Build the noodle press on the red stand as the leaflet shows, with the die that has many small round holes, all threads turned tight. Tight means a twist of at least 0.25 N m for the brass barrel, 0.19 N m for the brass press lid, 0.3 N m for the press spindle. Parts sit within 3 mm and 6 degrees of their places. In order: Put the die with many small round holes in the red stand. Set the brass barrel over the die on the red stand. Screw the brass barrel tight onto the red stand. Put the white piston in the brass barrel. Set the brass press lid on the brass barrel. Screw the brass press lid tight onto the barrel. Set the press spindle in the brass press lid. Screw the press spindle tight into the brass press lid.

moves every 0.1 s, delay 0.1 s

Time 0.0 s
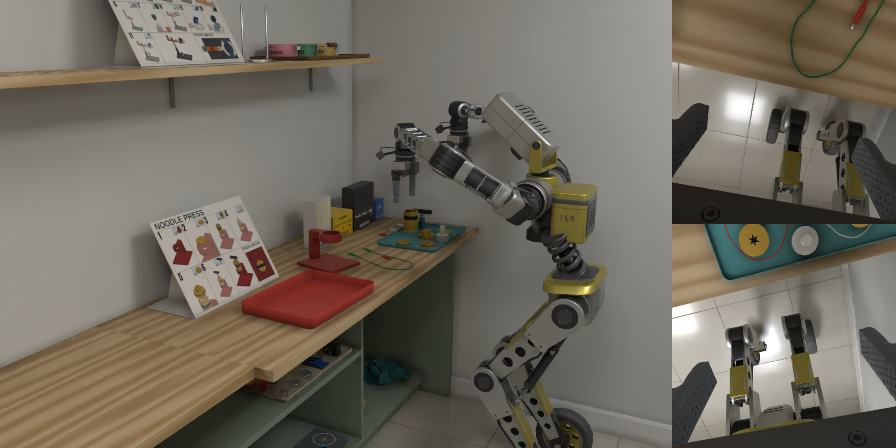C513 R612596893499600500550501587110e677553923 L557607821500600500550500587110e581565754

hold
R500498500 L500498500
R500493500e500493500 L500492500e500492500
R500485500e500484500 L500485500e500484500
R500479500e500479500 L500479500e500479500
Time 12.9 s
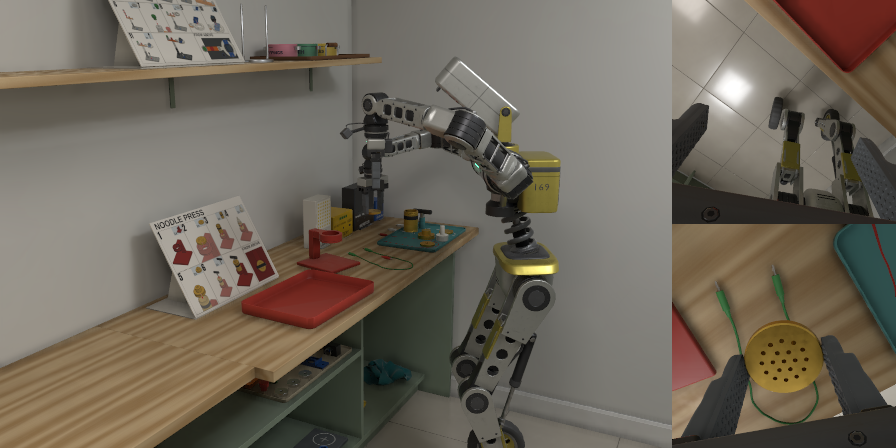C513 R531631875500600500576500565056e596567911 L529577734500600500503500600110e582534686

R455493457500476500500
R456496456500475501500
R456497455499475501500
R459498457500476501500
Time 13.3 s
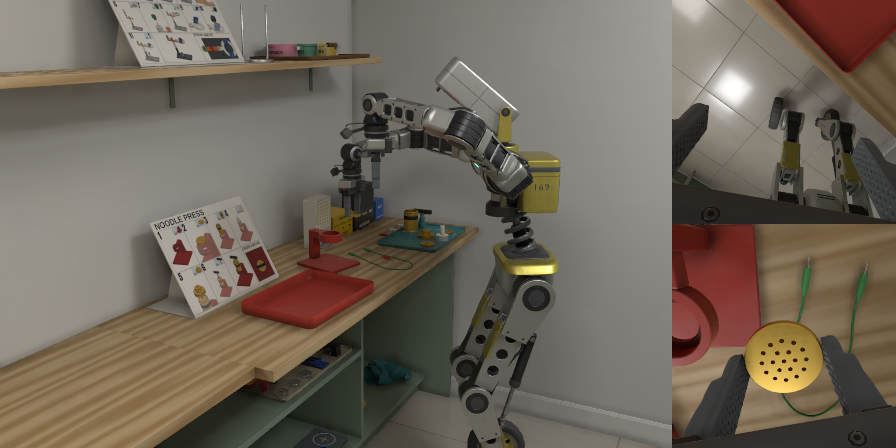C513 R513629855500600500547500588056e575565896 L529577734500600500503500600110e582534686

R464499462500479501500
R471500470500483501500
R479499480500488500500
R488499489500494500500
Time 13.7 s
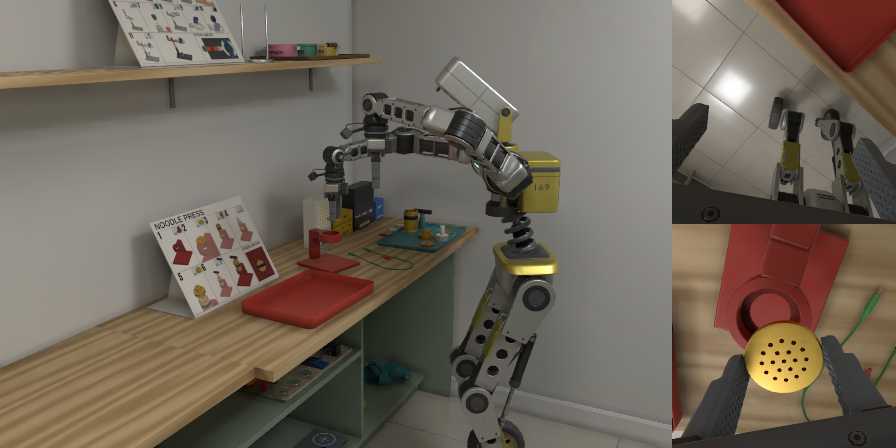C513 R498628840500600500519500598056e561567877 L529577734500600500503500600110e582534686

R496499496500498501500
hold
R500499502
hold
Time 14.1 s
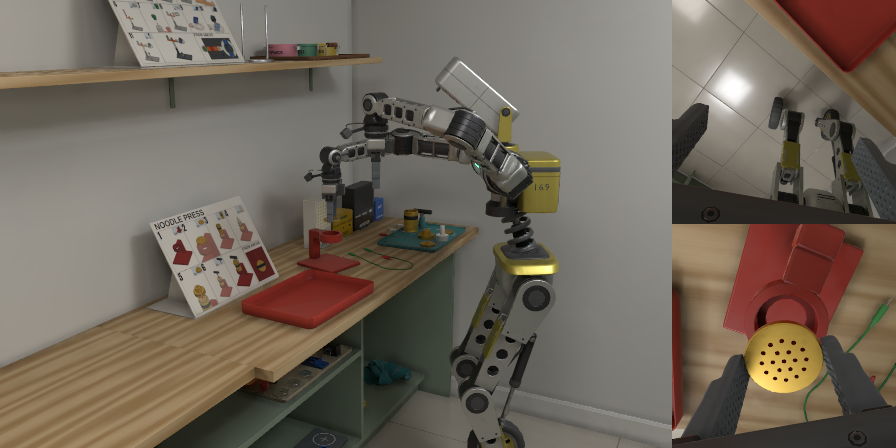C513 R497628838499600500516500599056e559567873 L529577734500600500503500600110e582534686

R499503501
R498508502
R498512502
R498513502
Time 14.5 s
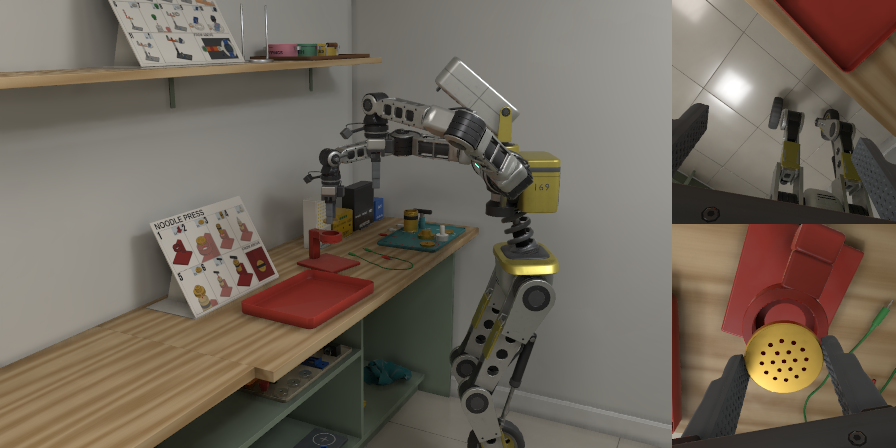C513 R496631839499600500516500599056e559568873 L529577734500600500503500600110e582535686

R498513502
R498513502
R499512501
R500508500
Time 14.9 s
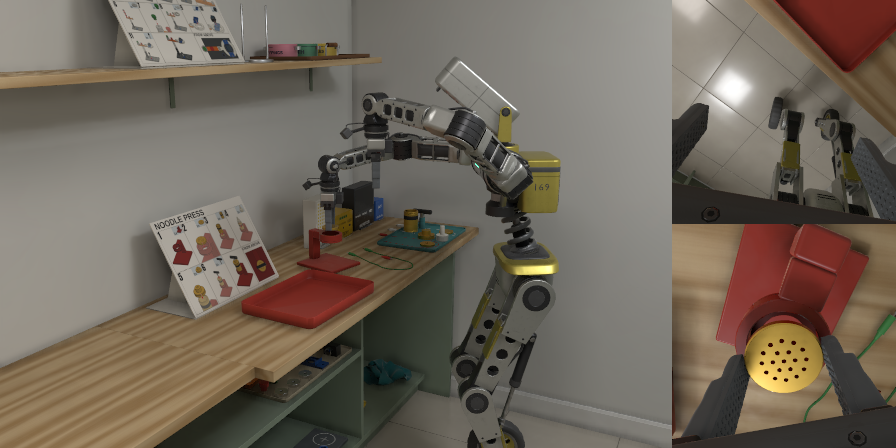C513 R495637839500600500516500599056e559572872 L529577734500600500503500600110e582535686

R500505500
R500504500
R500504500
R500504500
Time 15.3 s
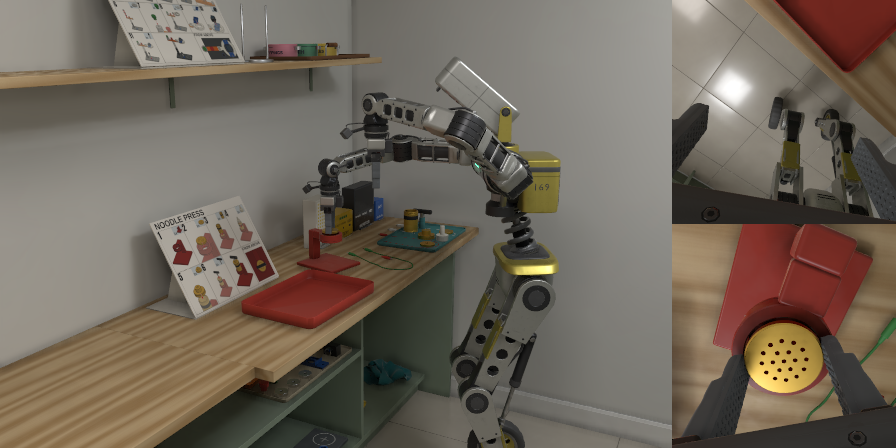C513 R495639839499600500516500599056e558573872 L529577734500600500503500600110e582535686

R500503500
hold
hold
R500501500500500500510
hold
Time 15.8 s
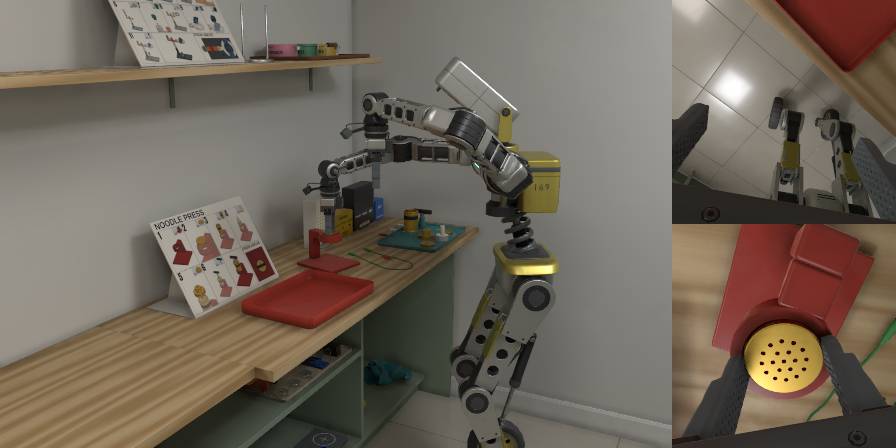C513 R495640839499600500516500599056e558573872 L529577734500600500503500600110e582535686

hold
hold
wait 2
R500491500
R501481501500500499500
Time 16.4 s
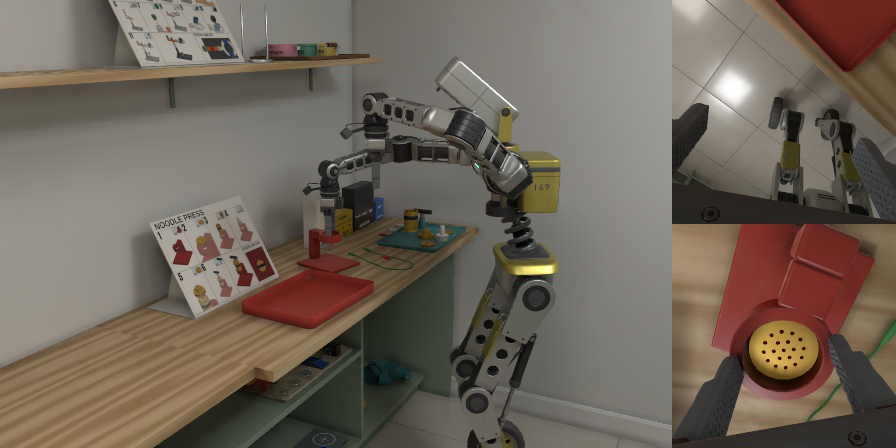C513 R495640839499600500516500599066e558573872 L529577734500600500503500600110e582535686

R507474509500503499500e506483511
R515474521500508500500
R526483535500513500500
R533495545500517500503
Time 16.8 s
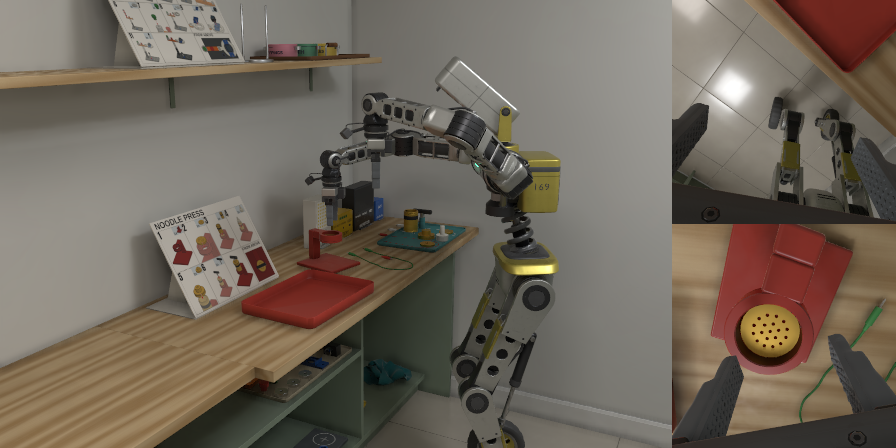C513 R498631844500600500521500598066e561567877 L529577734500600500503500600110e582534686

R536501549500519500500
R537501549500519499500
R537501549500519499500
R536501550500519500503
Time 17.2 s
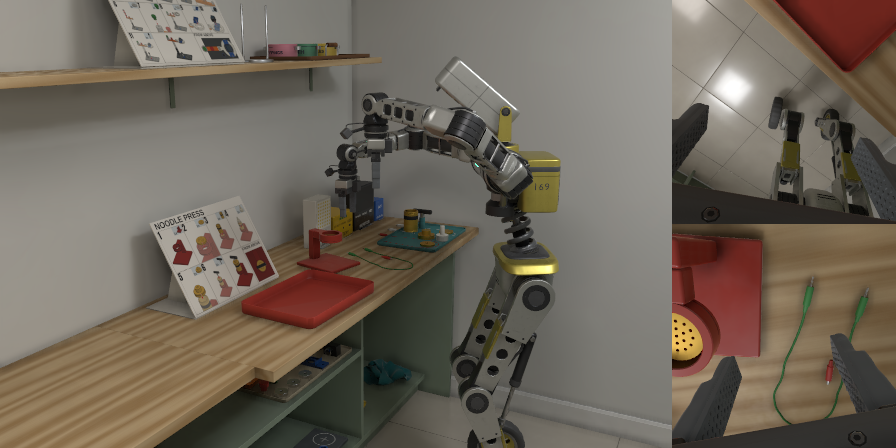C513 R513629864500600500547500588069e576566897 L529577734500600500503500600110e582534686

R536502550500518500500
R536504549500518499500
R536505548500519499500
R536505549500519499500
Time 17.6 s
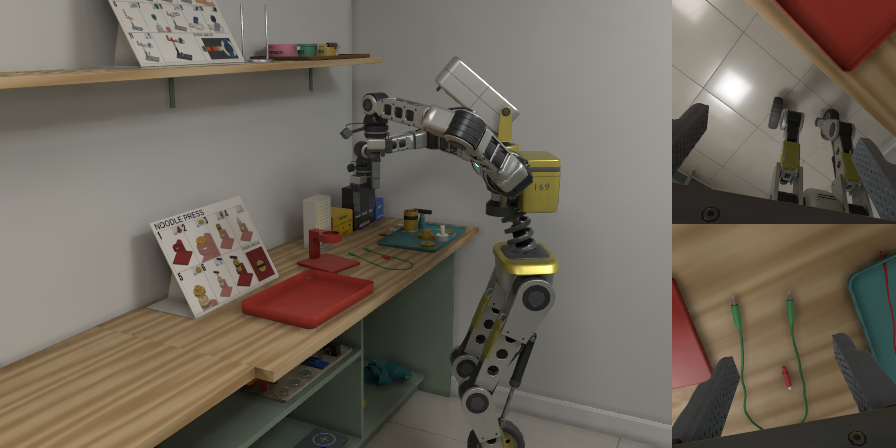C513 R528630886500600500569500572072e595568911 L529577734500600500503500600110e582534686

R537506549500518500500
R537508549500518500504
R536509548500519500500
R535510548501519499500
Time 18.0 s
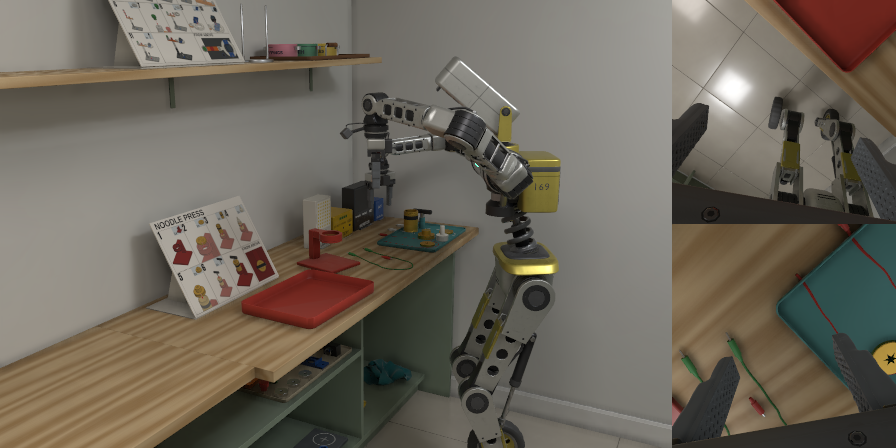C513 R544633907500600499587501550076e615572918 L529577734500600500503500600110e582534686

R536511549501518499500
R536511549500518500500
R536511548500518500500e527508498
R535511546500518500503e522508497
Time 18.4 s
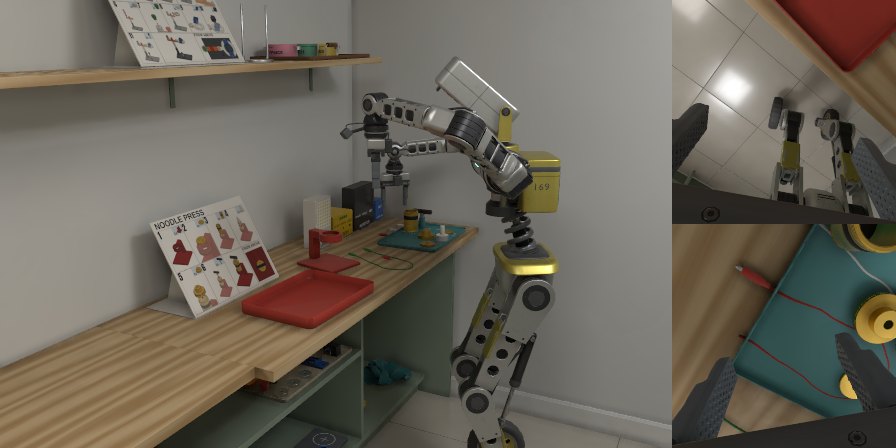C513 R559638928500600500597500524076e630575919 L529577734500600500503500600110e582534686

R531510542501516500500e515506498
R526508536501514500500e511504498
R520507527500510500500
R513504517500507500500
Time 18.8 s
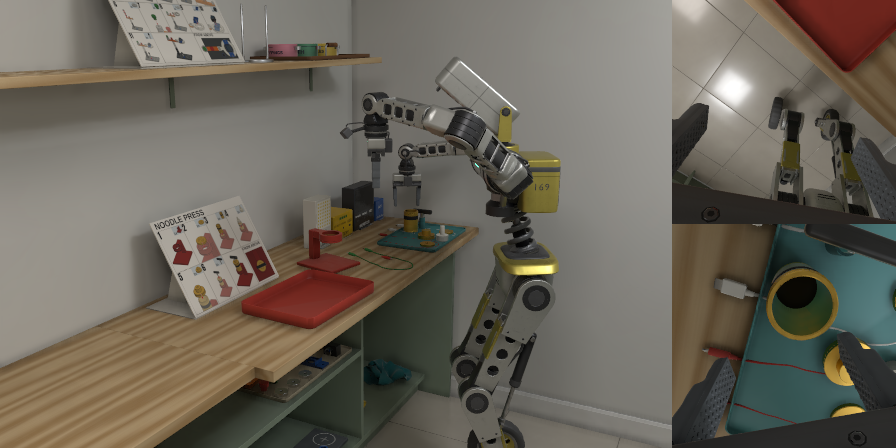C513 R572642947500600500600500500079e637578918 L529577734500600500504500600110e582534686

R506502508
R502500503
hold
hold
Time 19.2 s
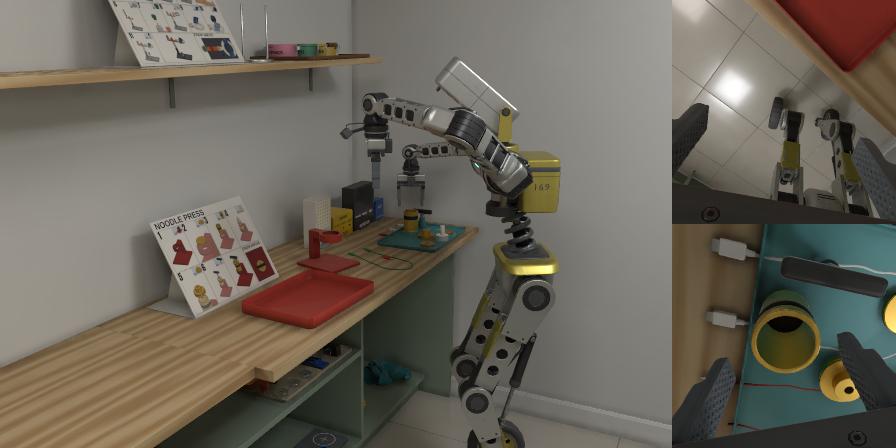C513 R576643952500600500600500494079e638578918 L529577734500600500503500600110e582534686

R500507500
R501514500
R501519500
R500521500
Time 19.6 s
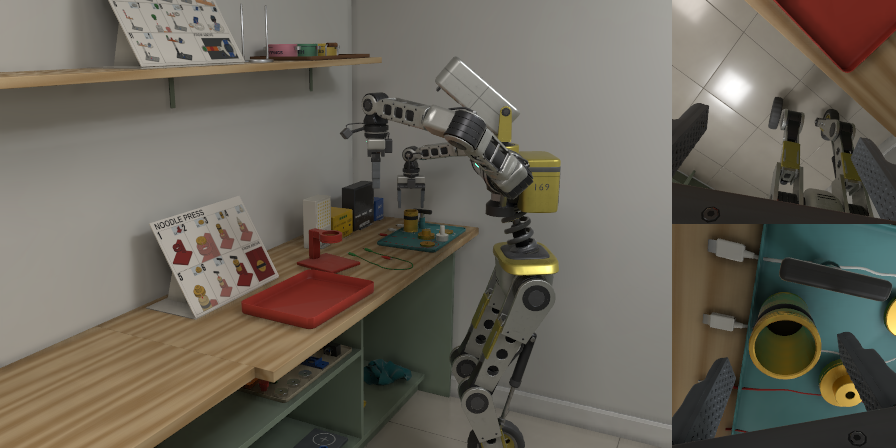C513 R576646952500600500600500494079e638578918 L529577734500600500503500600110e582534686

R500520500
R500516500
R500512500
R500509500
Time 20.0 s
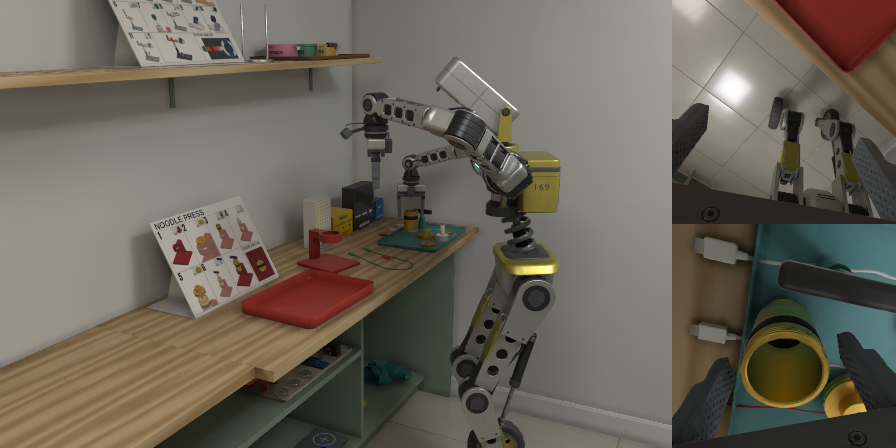C513 R576654952500600500600500494079e636577918 L529577734500600500503500600110e582534686

R500505500
hold
hold
R500500500500500499466
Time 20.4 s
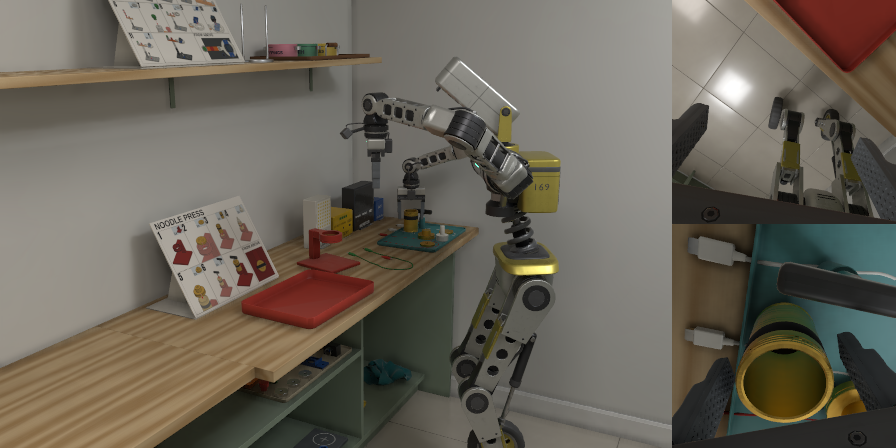C513 R576657952500600500600500494079e635577918 L529577734500600500503500600110e582534686

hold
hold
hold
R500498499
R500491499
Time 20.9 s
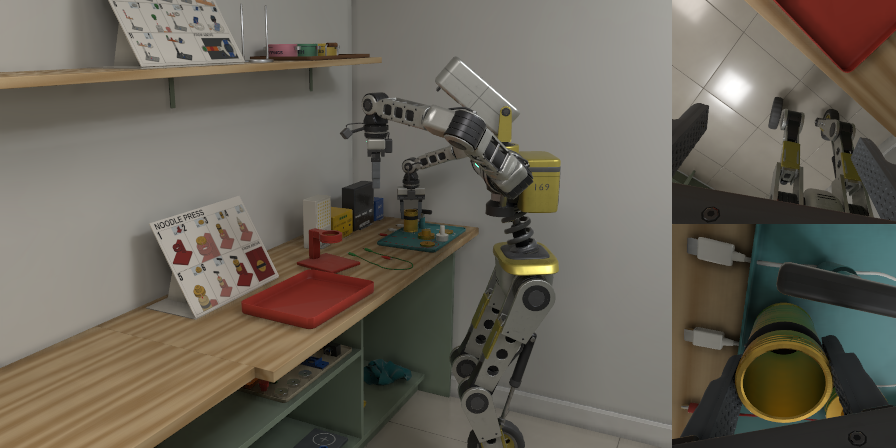C513 R576657952500600500600500494057e635577918 L529577734500600500503500600110e582534686

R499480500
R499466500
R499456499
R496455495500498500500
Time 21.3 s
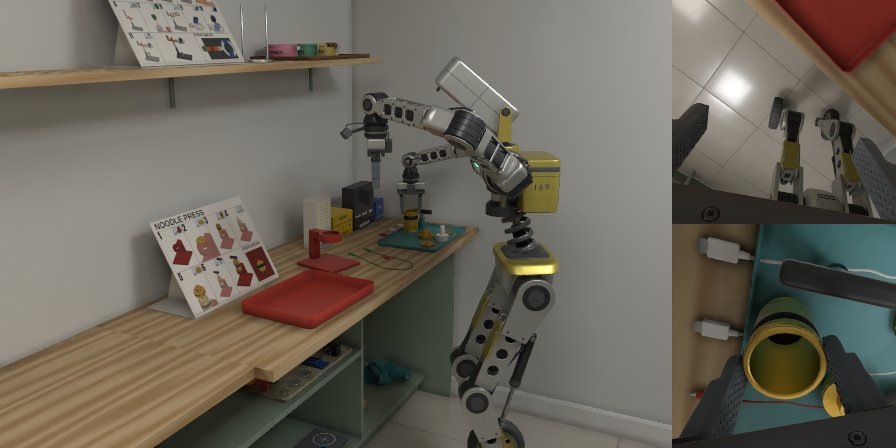C513 R576649952501600500600499494059e637577918 L529577734500600500503500600110e582534686

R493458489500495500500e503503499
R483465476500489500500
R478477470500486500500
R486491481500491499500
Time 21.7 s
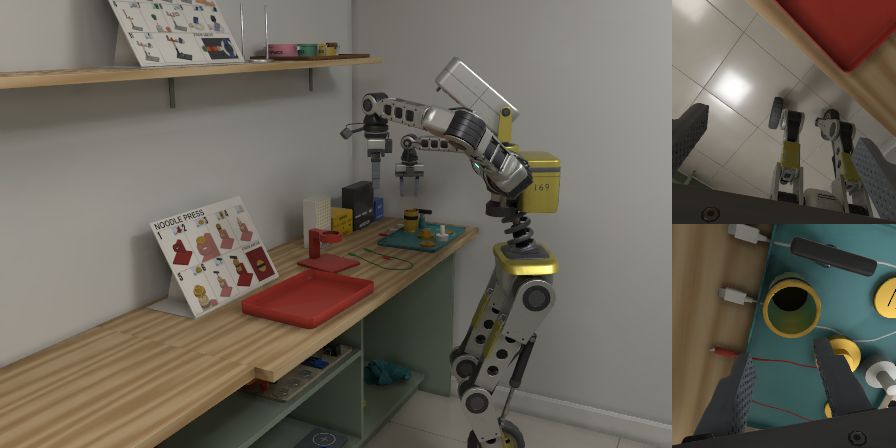C513 R572631946500600500600500502045e638578918 L529577734500600500503500600110e582535686

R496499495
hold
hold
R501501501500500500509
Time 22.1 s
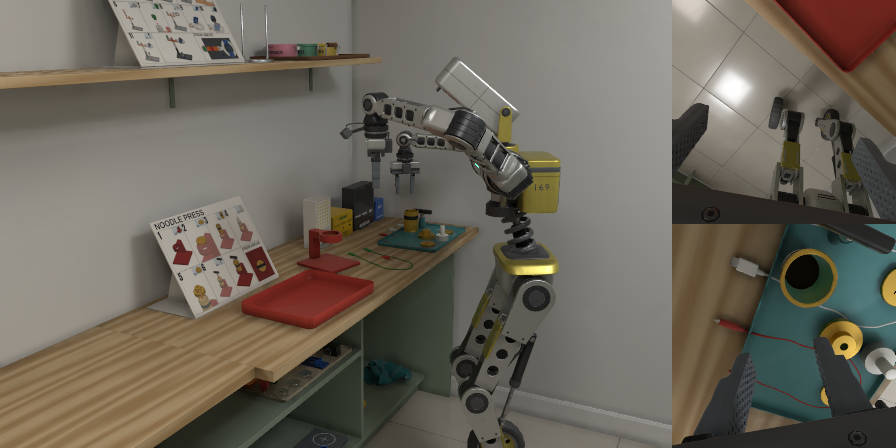C513 R569629941500600500599500510045e636577918 L529577734500600500503500600110e582535686

R504507505500503500500
R509516511500506500518
R513525517500509501500
R516530521500510501508
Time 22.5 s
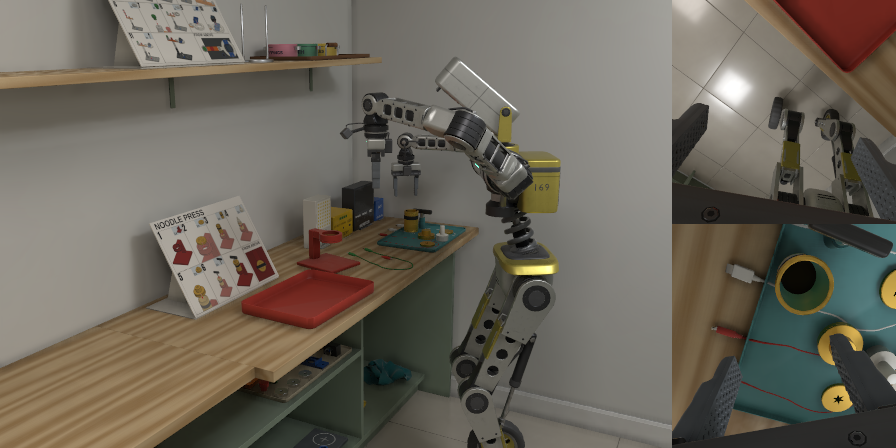C513 R570632944501600500600499506072e637577918 L529577734500600500503500600110e582535686

R515526518500509500500
R510518512500506500500
R505509507500503500500
hold
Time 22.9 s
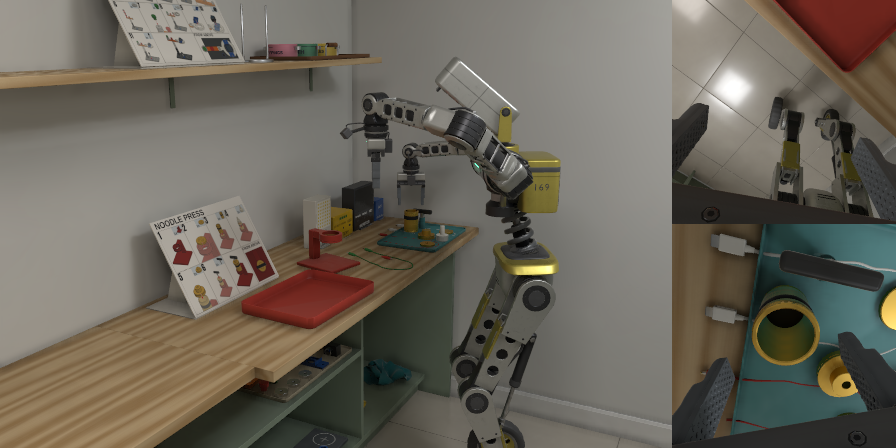C513 R576642951500600500600500493080e639577918 L529577734500600500503500600110e582535686

hold
hold
hold
R499509499
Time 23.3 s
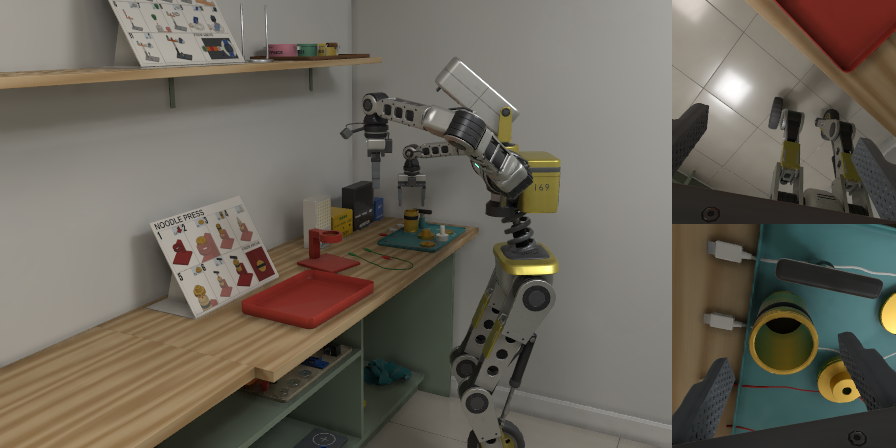C513 R577643952500600500600500493080e639577918 L529577734500600500503500600110e582535686

R499519499
R500525500
R501525501
R500520500
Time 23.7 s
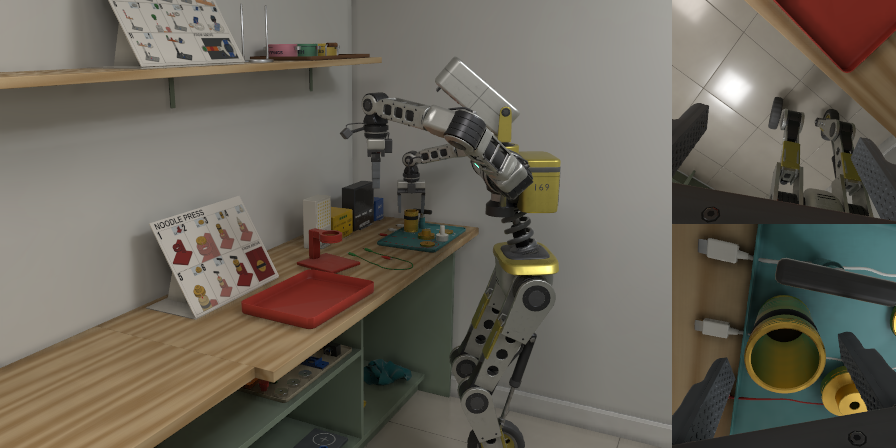C513 R576651951500600500600500493080e637577918 L529577734500600500503500600110e582535686

R500514500
R500507500
hold
hold
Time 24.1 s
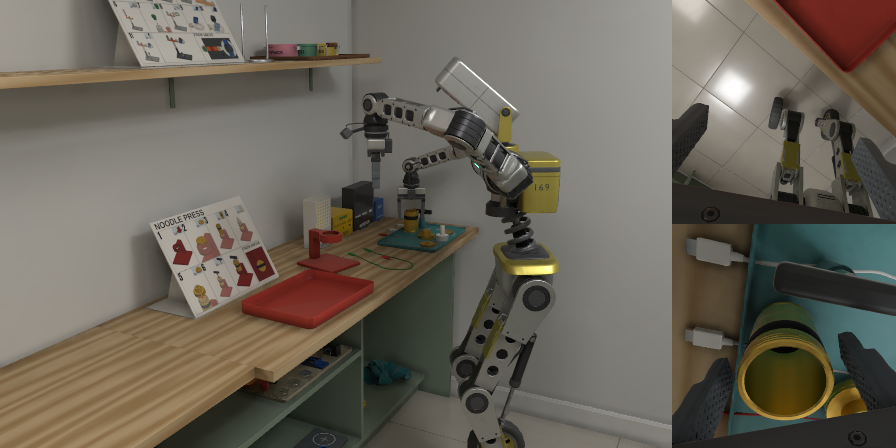C513 R576656952500600500600500493080e635577918 L529577734500600500503500600110e582535686

R500500500500500500465
hold
hold
hold
R500498500
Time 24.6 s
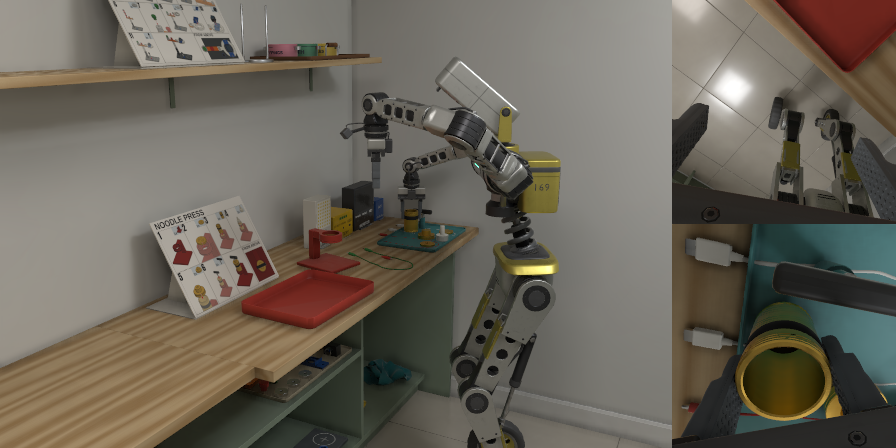C513 R576656952500600500600500493057e635577918 L529577734500600500503500600110e582535686

R500491500
R499480500
R499466499e511505497
R499455498e512504498
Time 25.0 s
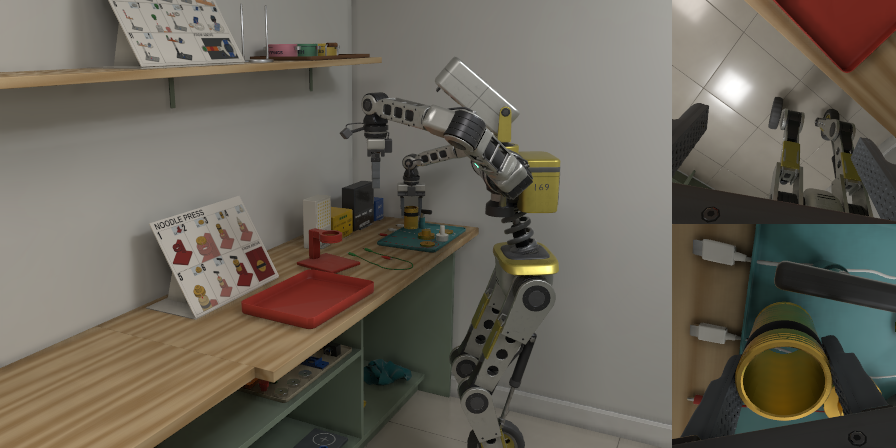C513 R576651952500600500600500493057e636577918 L529577734500600500503500600110e582535686

R496452495500498501500e507501499
R492455489500495500500e501499500
R482463476500489500500
R472472463500483500500
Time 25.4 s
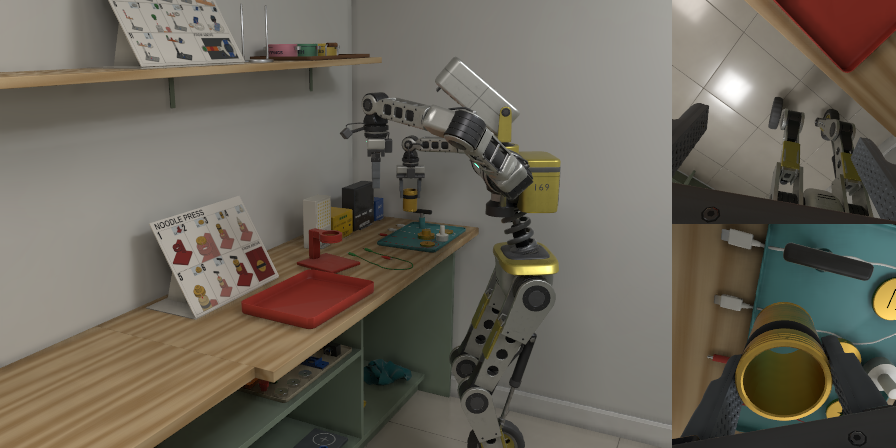C513 R574632948500600500600500498057e640578918 L529577734500600500503500600110e582535686

R465480455500479500500
R464485452500477500500
R464487451500477500500
R464487450500477500500
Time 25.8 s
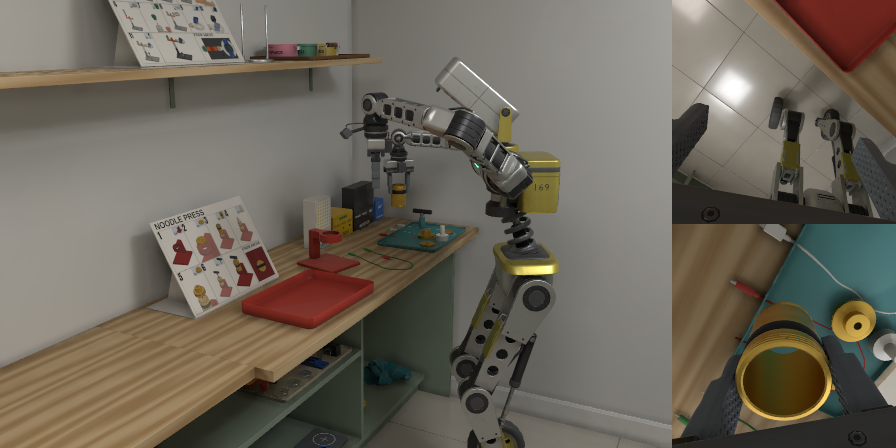C513 R560625929500600500596500529057e632576919 L529577734500600500503500600110e582535686

R463488450500477500500
R463489451499477500500
R463490451499477500500e459486493
R464491451500477500500
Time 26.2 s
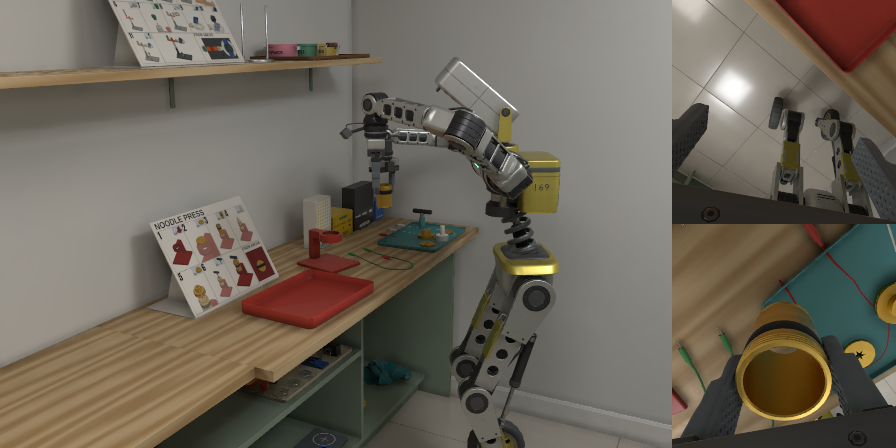C513 R544620907500600500580500560057e617572918 L529577734500600500503500600110e582535686

R463490451500477501500
R463493450500477500500
R463494451500477500500
R463495451500477501500
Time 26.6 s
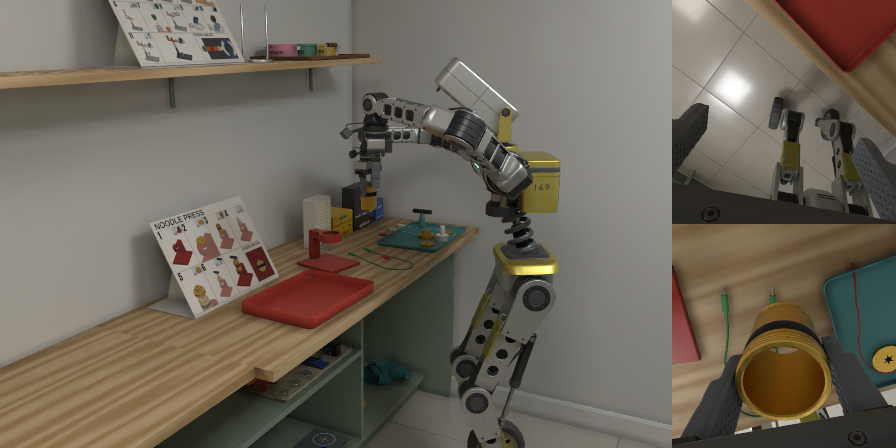C513 R526617883501600500551499586057e593566909 L529577734500600500503500600110e582535686

R463496450500477501500
R463496450500477500500
R464497450500477500500
R464497451499477501500e460495458
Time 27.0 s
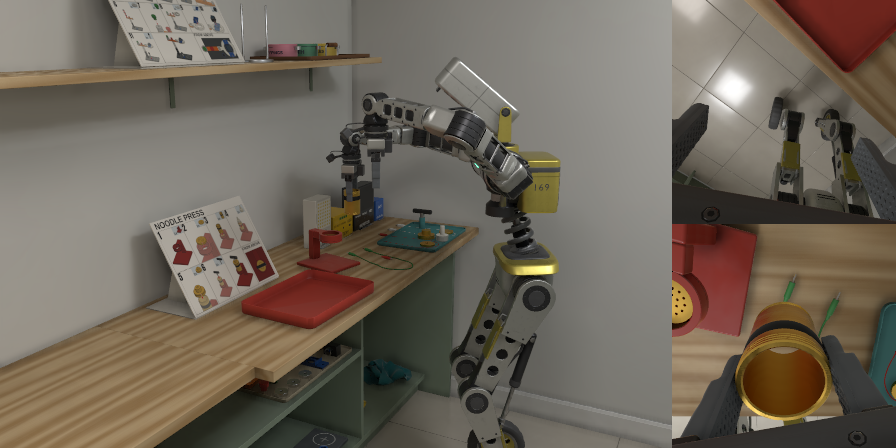C513 R513617864501600501522499597057e578564899 L529577734500600500503500600110e582535686

R465498453499478501500
R468499457500480500500
R475505466500484500500
R482510477500489501500
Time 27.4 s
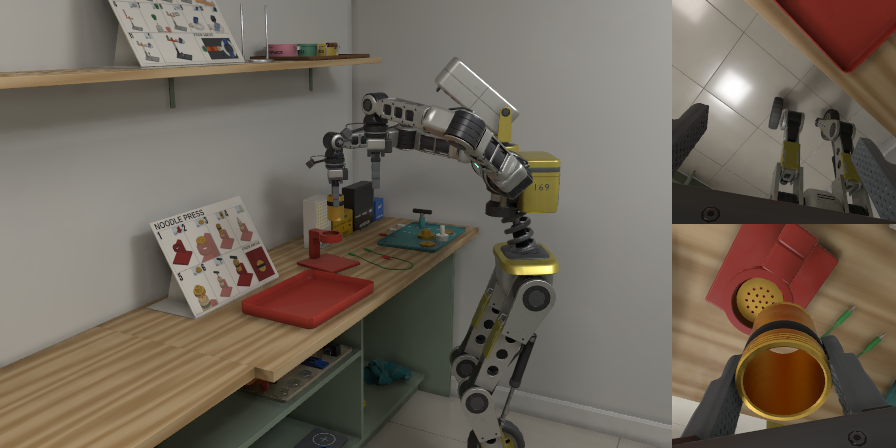C513 R499617843501600500491500600057e563564880 L529577734500600500503500600110e582535686

R491515490500495501500
R497515497
R500509501500500500500
hold
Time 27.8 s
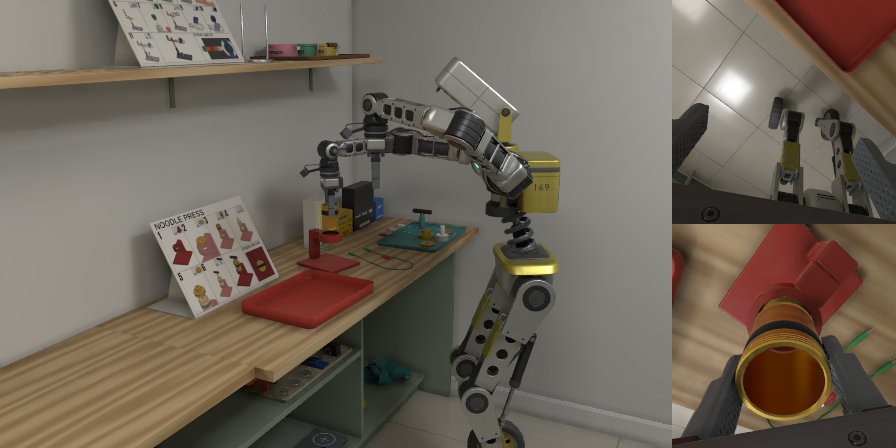C513 R495624839500600500484500599057e559567872 L529577734500600500504500600110e582535686

hold
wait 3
R501500500
R501502500
R501504500
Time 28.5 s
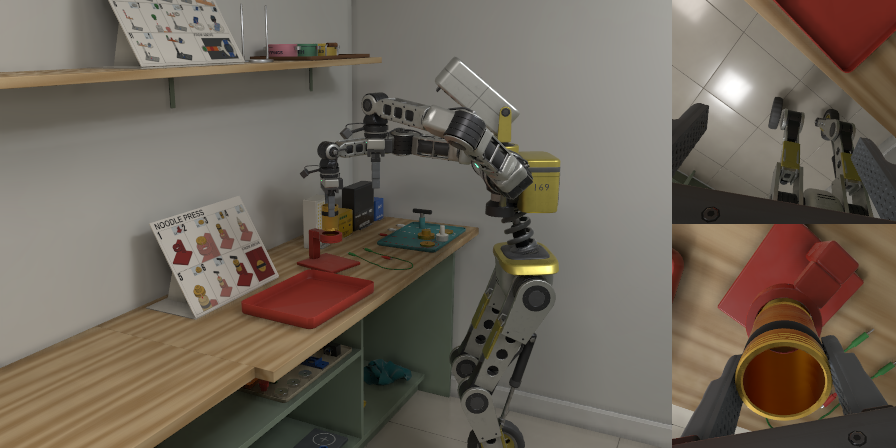C513 R495624839500600500484500599057e559567873 L529577734500600500503500600110e582535686

R501504500
R501505500
R500505500
R500505500
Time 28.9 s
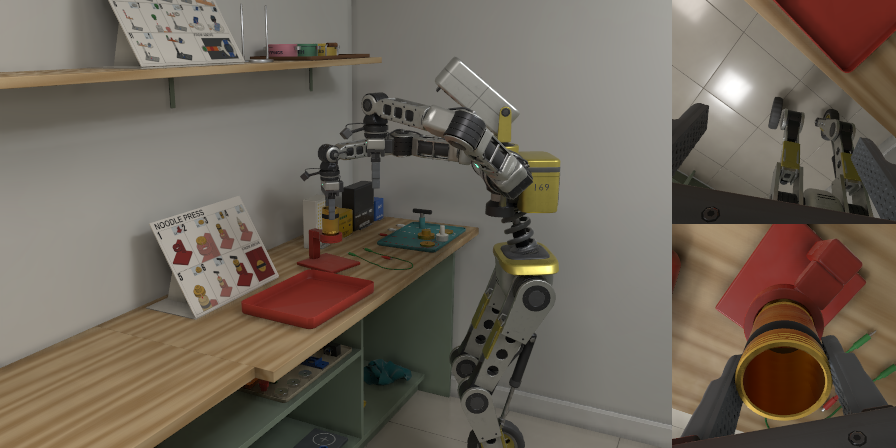C513 R495627839500600500484500599057e559569873 L529577734500600500503500600110e582535686

R500504499
R500502499
R500500500
hold
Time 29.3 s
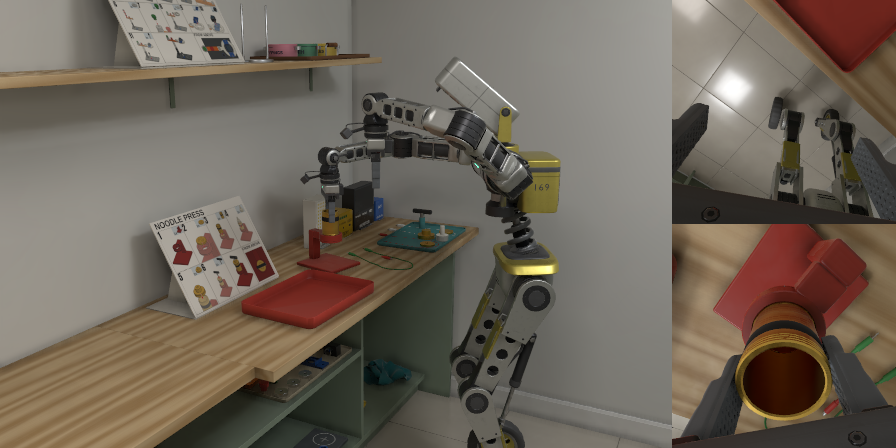C513 R495629839500600500484500599057e559570873 L529577734500600500503500600110e582535686

hold
R500500500500513500500
R500500500500528500500
R500500500500543500500
R500500500500553500500
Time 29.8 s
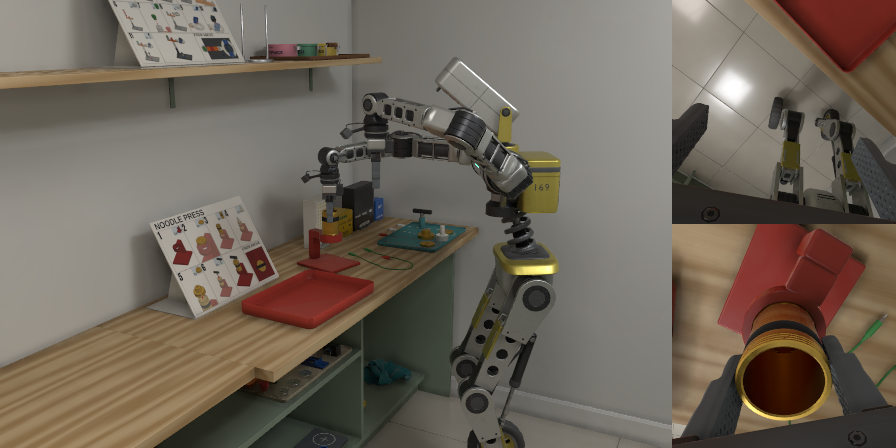C513 R495629839500600500511500599057e559570873 L529577734500600500503500600110e582535686

R500500500501558500500
R500500500501559500500e499496498
R500500500501559500500
R500500500501559500500
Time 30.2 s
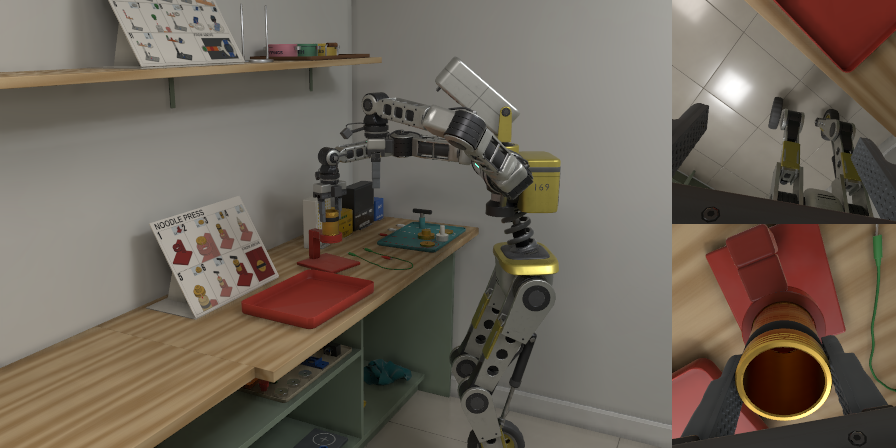C513 R495629839500600499582500557057e559569873 L529577734500600500504500600110e582535686

R500500500501559500500
R500500500501559500500
R500500500501560500500
R500500500501560500500e498496497
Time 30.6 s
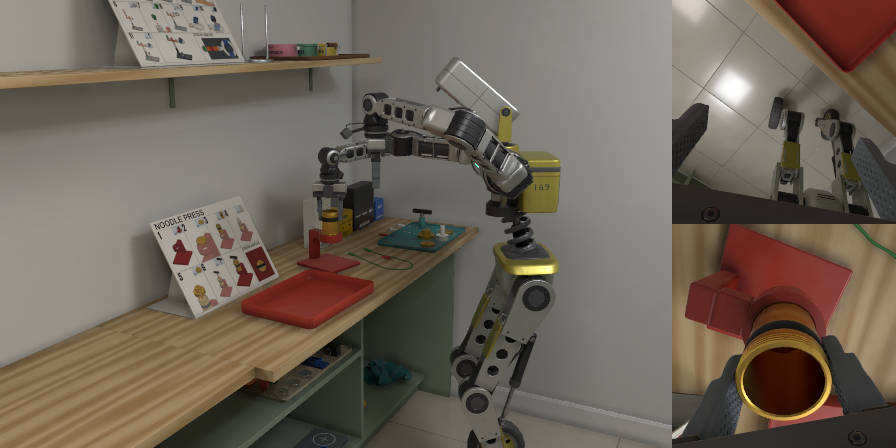C513 R495629839500600499596500473057e559568873 L529577734500600500503500600110e582534686

R500500500501559500500
R500500500501559500500
R500500500501559499500
R500500500501559499500
